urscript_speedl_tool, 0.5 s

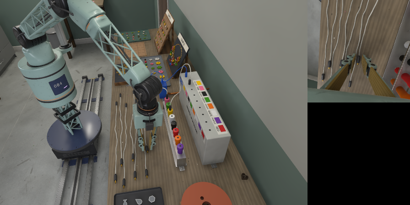R -88 817 609, -10 99 -3, 98 11 19, 26. Camera 844, -4 66 75, 100 7 0

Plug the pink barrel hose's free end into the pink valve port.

speedl(in_tool([0.000, 0.000, 0.000, 0.00, 0.00, 0.00]), a=5)
rq_move(254)
